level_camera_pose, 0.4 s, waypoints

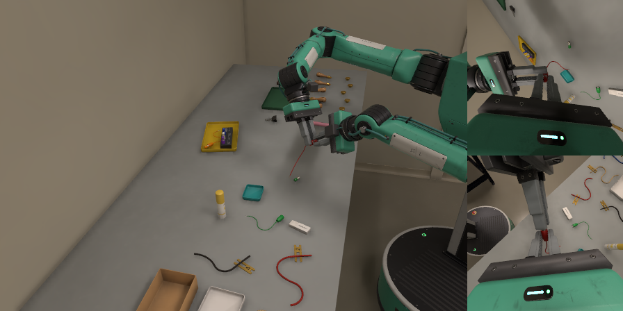R 191 643 1030, 20 76 -62, -83 -20 -52, 13. L 209 629 1007, -52 60 60, -3 69 -72, 10. Camera 832, -4 55 83, 100 7 0
R548661507520576438417480448013 L552657502448560560497569428010

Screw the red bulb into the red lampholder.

R548661507520576439417480448000 L552657502447560560429507430006
